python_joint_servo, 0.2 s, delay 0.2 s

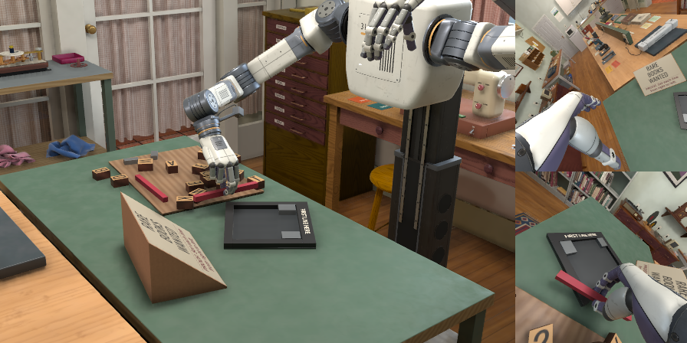R joints 41 39 -50 93 82 -70 -49, 514 -135 63, 0 0 -100, 10 100 0, 10, tips 15 34 124, 24 59 126, 7 60 125, -10 43 56, -22 42 51. L joints 115 70 -72 108 88 -98 37, 478 346 500, 0 0 -100, -100 0 0, 96, tips 15 12 123, 21 -106 124, 4 -106 125, -13 -107 122, -28 -104 102. Torso joints 798. Base. Camera 1408 1172 744, -56 -74 -37, -80 60 1
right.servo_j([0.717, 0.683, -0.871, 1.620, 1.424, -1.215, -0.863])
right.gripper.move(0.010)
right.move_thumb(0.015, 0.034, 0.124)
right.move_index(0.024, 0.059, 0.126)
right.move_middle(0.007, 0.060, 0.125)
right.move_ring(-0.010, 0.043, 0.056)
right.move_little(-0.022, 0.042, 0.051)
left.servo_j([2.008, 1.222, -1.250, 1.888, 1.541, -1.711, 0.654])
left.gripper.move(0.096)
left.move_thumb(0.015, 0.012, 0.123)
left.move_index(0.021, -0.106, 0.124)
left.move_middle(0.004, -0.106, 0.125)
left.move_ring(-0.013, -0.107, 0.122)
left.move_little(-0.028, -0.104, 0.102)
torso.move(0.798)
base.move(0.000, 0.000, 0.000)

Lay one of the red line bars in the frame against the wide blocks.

right.servo_j([0.839, 0.450, -0.995, 1.452, 1.510, -1.438, -1.240])
right.gripper.move(0.000)
right.move_thumb(0.016, 0.044, 0.121)
right.move_index(0.023, 0.053, 0.124)
right.move_middle(0.006, 0.056, 0.123)
right.move_little(-0.021, 0.041, 0.051)
left.servo_j([2.008, 1.223, -1.250, 1.888, 1.542, -1.710, 0.653])
